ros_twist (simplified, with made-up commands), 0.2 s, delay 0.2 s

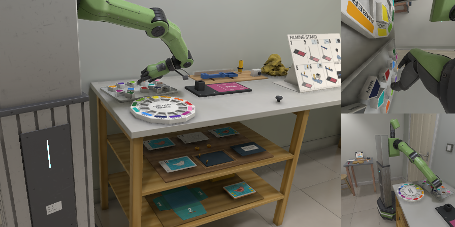R 212 -592 61, 77 12 -63, -9 99 8, 33, tips 15 13 124, 15 80 125, 6 44 74, -10 41 66. Base. Camera -967 233 488, 71 -60 -38, -63 -78 6

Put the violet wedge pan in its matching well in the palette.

twist: {linear: {x: 0.117, y: 0.007, z: 0.026}, angular: {x: 0.06, y: 0.54, z: 0.00}}
gripper: {position: 0.028}
thumb: {thumb_x: 0.000, thumb_y: 0.001, thumb_z: 0.000}
index: {index_x: 0.000, index_y: 0.004, index_z: 0.000}
middle: {middle_x: -0.005, middle_y: 0.001, middle_z: 0.001}
ring: {ring_x: 0.000, ring_y: -0.005, ring_z: -0.001}
cmd_vel: {linear: {x: 0.000, y: 0.000}, angular: {z: 0.00}}
